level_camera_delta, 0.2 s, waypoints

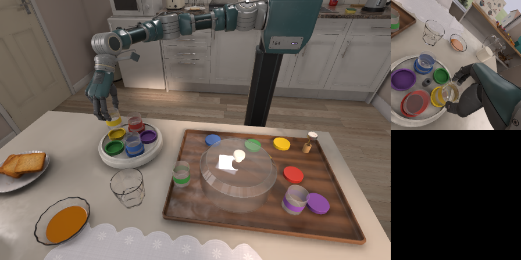R -298 393 582, -1 100 2, -21 1 -98, 46, tips 16 16 124, 24 77 125, 6 77 125, -10 43 56, -22 42 51. Base. Camera 529, -1 63 77, 100 2 0

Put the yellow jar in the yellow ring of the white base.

R497519501500500500486t500511499i499495500m499495500r500499500l500500500 B500500500
